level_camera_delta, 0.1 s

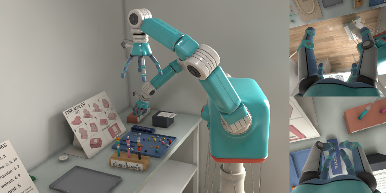R -78 786 2035, -37 88 31, 93 34 17, 16, tips 0 -15 122, 14 0 122, 0 14 122, -14 0 122. L -24 314 1239, -1 100 1, -11 -1 99, 126, tips 0 73 123, 73 0 123, 0 -73 123, -73 0 123. Base. Camera 1713, -1 31 95, 100 4 0

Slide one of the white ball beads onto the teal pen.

R504518442484484476504t500499500i502500501m500502501r498500501 L500500500 B500500500
